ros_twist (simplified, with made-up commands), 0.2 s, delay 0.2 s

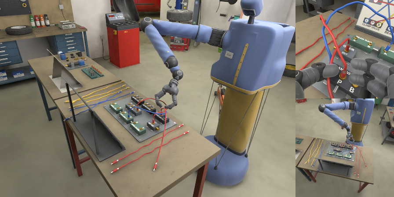R 746 -100 103, 77 31 -56, 43 -90 9, 19, tips 0 -23 159, 15 20 160, -15 19 160. Base. Camera 1508 723 830, -53 -68 -51, -79 61 1

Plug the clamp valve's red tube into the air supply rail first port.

twist: {linear: {x: -0.002, y: 0.004, z: 0.008}, angular: {x: 0.00, y: 0.00, z: 0.00}}
gripper: {position: 0.015}
thumb: {thumb_x: 0.000, thumb_y: 0.000, thumb_z: 0.000}
index: {index_x: 0.000, index_y: 0.000, index_z: 0.000}
middle: {middle_x: 0.000, middle_y: 0.000, middle_z: 0.000}
cmd_vel: {linear: {x: 0.000, y: 0.000}, angular: {z: 0.00}}
